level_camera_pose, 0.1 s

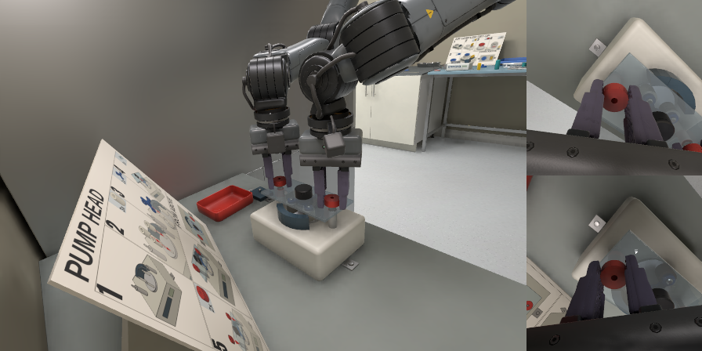R 4 254 531, 0 100 0, 100 0 2, 27. L 92 253 428, 0 100 0, -94 0 34, 26. Base. Camera 1199, -5 41 91, 99 12 0
R501563383500600500600500502027 L523563357500600500406500534026 B500500500

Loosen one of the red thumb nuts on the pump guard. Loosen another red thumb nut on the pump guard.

R501563383500600500585500552019 L523563357500600500401500483019
